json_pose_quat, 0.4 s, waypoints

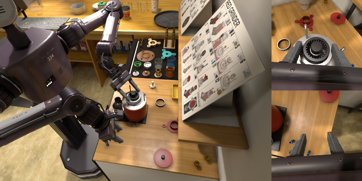R 538 -104 196, 32 20 -93, 53 -85 0, 47. L 492 129 179, 76 -20 -61, -26 -97 -1, 67. Base. Camera 778 -349 856, -32 57 -76, 91 41 -7
{"right": {"position": [0.538, -0.104, 0.196], "rotation": [0.051, -0.943, -0.273, -0.184], "gripper": 0.047}, "left": {"position": [0.492, 0.129, 0.179], "rotation": [0.055, 0.891, -0.119, 0.436], "gripper": 0.067}, "base": [0.000, 0.000, 0.000]}

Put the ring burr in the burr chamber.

{"right": {"position": [0.540, -0.112, 0.197]}, "left": {"position": [0.492, 0.129, 0.188], "rotation": [0.058, 0.892, -0.115, 0.434], "gripper": 0.068}}
